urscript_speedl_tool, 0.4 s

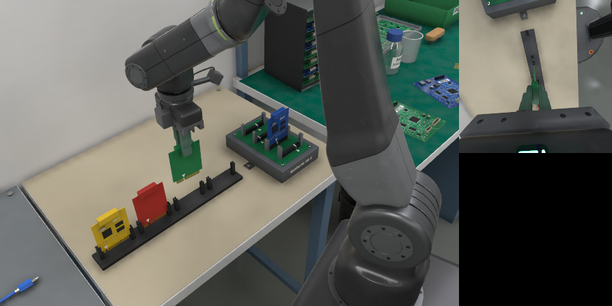R -122 562 698, 0 100 0, 58 0 -82, 11. Camera 733, -3 64 77, 100 5 0

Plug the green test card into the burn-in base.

speedl(in_tool([0.104, -0.042, -0.106, 0.01, 0.00, 1.68]), a=5)
rq_move(255)
